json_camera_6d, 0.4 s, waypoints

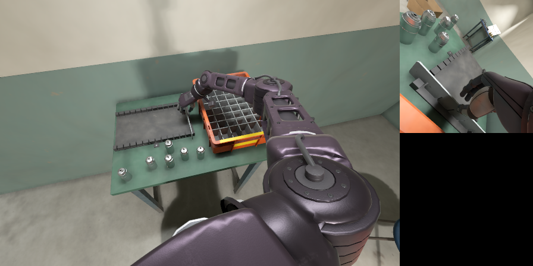R -61 -103 766, -5 38 92, -97 19 -13, 14, tips 12 26 105, 20 53 105, 5 53 105, -8 34 55, -18 33 50. Base. Head -33 56. Camera 660, 0 -56 -83
{"arm": {"position": [-0.061, -0.103, 0.766], "rotation": [0.224, 0.906, -0.359, -0.974, 0.190, -0.128], "gripper": 0.014, "thumb": [0.012, 0.026, 0.105], "index": [0.020, 0.053, 0.105], "middle": [0.005, 0.053, 0.105], "ring": [-0.008, 0.034, 0.055], "little": [-0.018, 0.033, 0.050]}, "base": [0.000, 0.000, 0.000], "head": [-0.579, 0.976]}

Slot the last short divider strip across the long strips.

{"arm": {"position": [-0.061, -0.088, 0.788], "rotation": [0.223, 0.908, -0.356, -0.974, 0.189, -0.126], "gripper": 0.014, "thumb": [0.012, 0.025, 0.105], "index": [0.020, 0.053, 0.105], "middle": [0.005, 0.053, 0.105], "ring": [-0.008, 0.034, 0.055], "little": [-0.018, 0.033, 0.050]}, "base": [0.000, 0.000, 0.000], "head": [-0.576, 0.976]}
